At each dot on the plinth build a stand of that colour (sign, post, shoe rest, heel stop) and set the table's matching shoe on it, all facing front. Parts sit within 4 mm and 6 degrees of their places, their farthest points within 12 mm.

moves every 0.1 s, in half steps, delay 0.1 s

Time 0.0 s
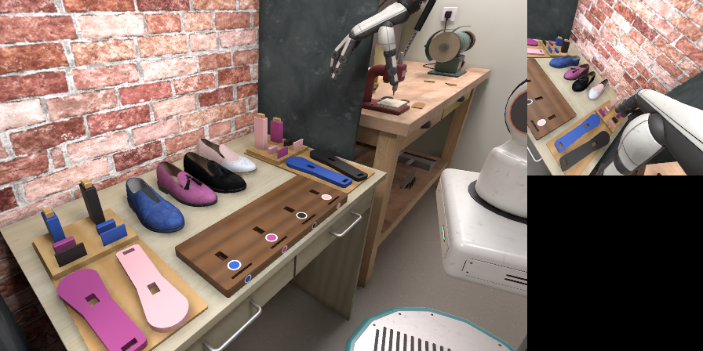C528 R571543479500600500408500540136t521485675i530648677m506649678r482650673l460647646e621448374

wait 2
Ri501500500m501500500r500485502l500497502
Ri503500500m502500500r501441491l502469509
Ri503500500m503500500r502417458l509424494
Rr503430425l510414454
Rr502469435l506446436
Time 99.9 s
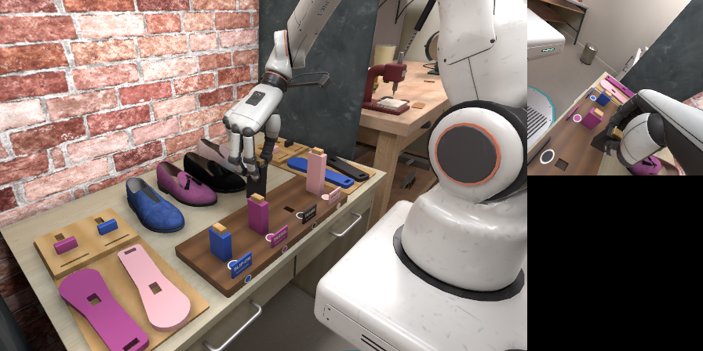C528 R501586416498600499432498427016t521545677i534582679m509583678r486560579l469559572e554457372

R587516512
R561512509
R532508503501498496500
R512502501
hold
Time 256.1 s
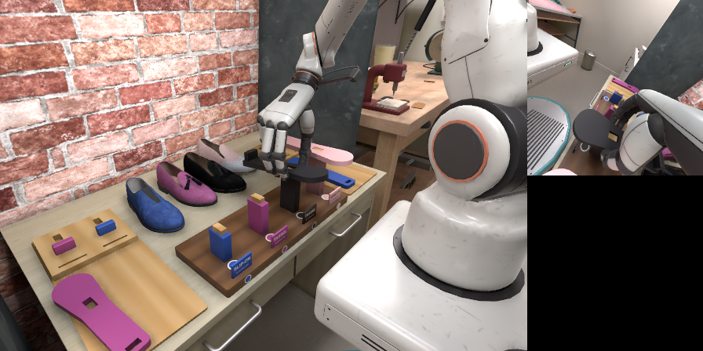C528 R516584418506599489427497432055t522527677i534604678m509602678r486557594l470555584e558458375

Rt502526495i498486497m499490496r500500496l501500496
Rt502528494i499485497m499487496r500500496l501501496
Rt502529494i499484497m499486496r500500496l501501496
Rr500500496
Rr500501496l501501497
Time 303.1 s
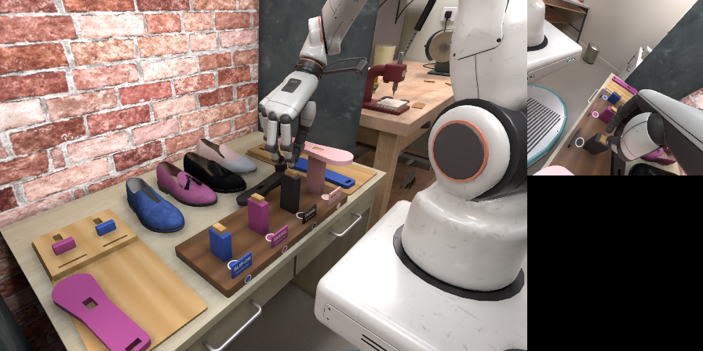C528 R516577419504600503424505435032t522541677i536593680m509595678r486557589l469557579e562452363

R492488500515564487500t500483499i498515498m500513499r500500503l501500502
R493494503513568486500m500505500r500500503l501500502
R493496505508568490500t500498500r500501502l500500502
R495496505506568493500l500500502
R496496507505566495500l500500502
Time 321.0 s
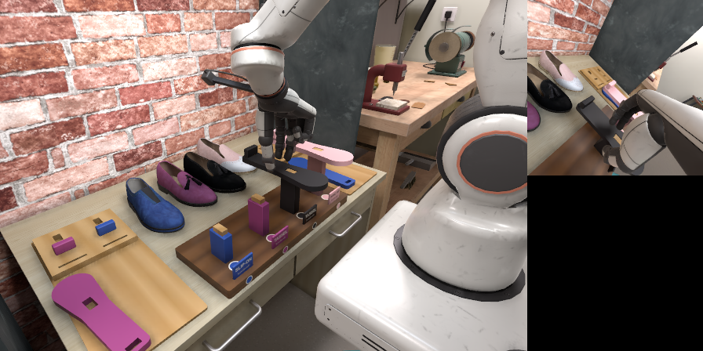C528 R501578417500600503538497593043t522537675i533601677m509601677r486557591l470556583e562448342

R381504475500454502500
R381514475498454502500i500501500l500500501
R381524473500454502500t500499500
R383532473499454504500
R385536475497454503500
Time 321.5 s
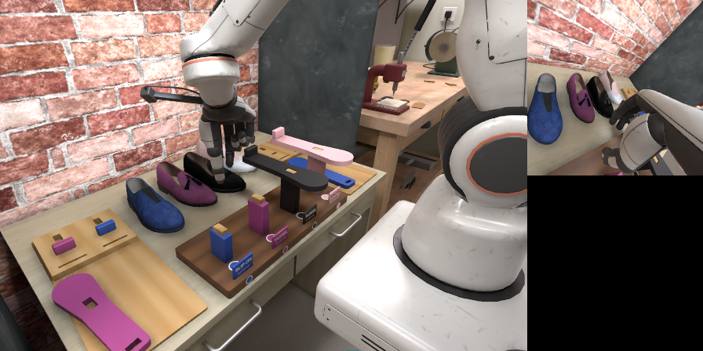C528 R468582410500600503495497600052t521530677i534603678m509603678r486557594l470556585e547452346

R387538476497456503500
R387538476497456503500
R387538476499456504500
R385536475499458504500
R383536475497460503500
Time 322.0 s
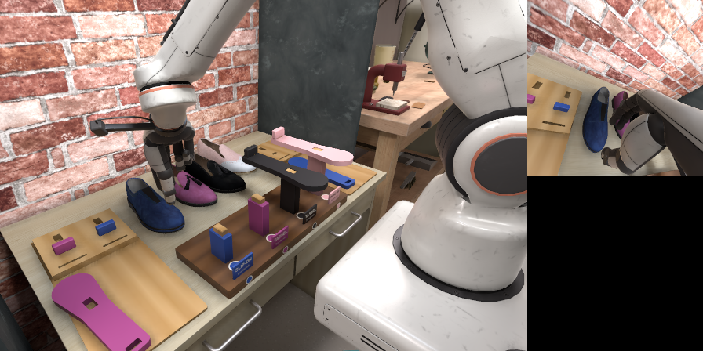C528 R437593403501600502455499589052t521530677i534603678m509603678r486557594l470556585e528460351

R384536477497464503500
R392532479499468504500
R404526482499474504500
R423520486499480506500
R447514491499486506500
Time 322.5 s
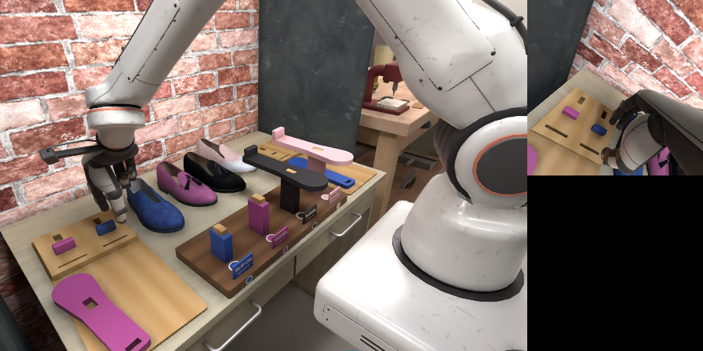C528 R409602397501600500432501573052t521530677i534603678m509603678r486557594l470556585e512472354

R472506496
hold
R502498502
hold
hold
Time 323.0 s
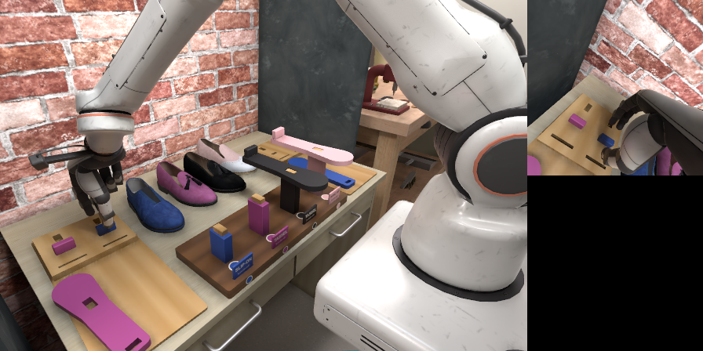C528 R405603397499600500430500571052t521530677i534603678m509603678r486557594l470556585e510474354

R502498500500500500500
R504504501t500505500i500496500m500496500
R504522499m500495500
R506534499t500505500i500496500
R504532501t500504500i500496500m500495500
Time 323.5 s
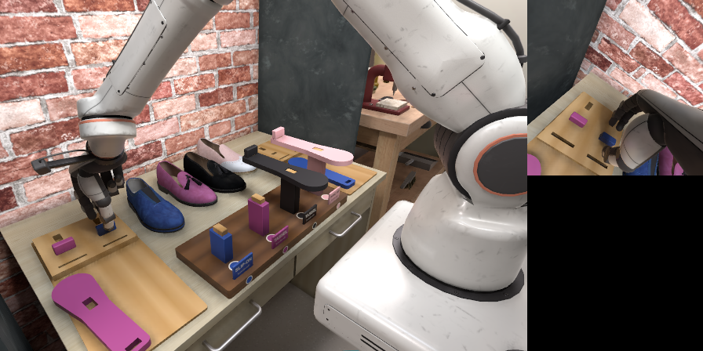C528 R405607397500600500430500571043t522535677i534599678m509598678r486557594l470556585e508476355

R504522501t500504500i500496500m500495500
R502510500t500504500i500496500
Rt500504500i500496500m500495500
Rt500504500i500496500m500496500
Rt499505500i500496500m500495500
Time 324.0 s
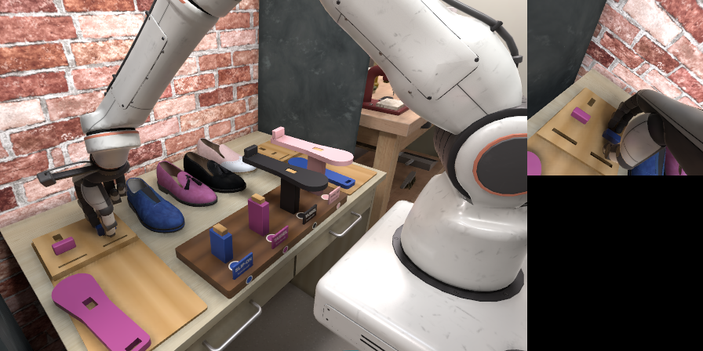C528 R405610397499600500430500571030t522540677i534593678m509591678r486557594l470556585e507478355

Rt499504500i500496500m500495500
Rt500504500i500496500m500495500
Rt500505500i500495500m500495500
Rt500505500i500495500m500495500
Rt500505500i500495500m500495500
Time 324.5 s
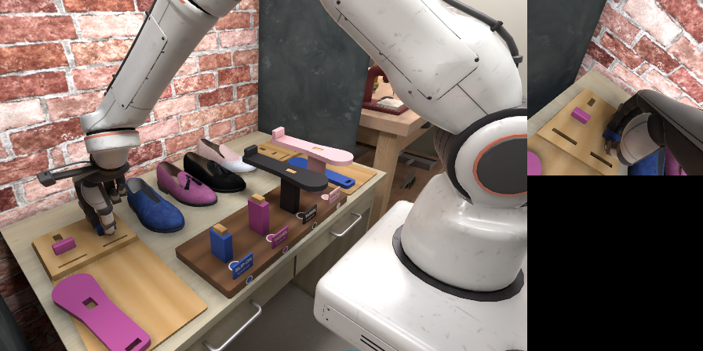C528 R405610397499600500430499571015t521548677i534586678m509583678r486557594l470556585e507478355

Rt500505500i500495500m500495500
Rt500500499i500495500m500501500
Rt500504499i500499500m500498499
Rt501515495i499495497m500493496r500500497l500500498
Rt502526492i498490496m499487495r500500496l501500496
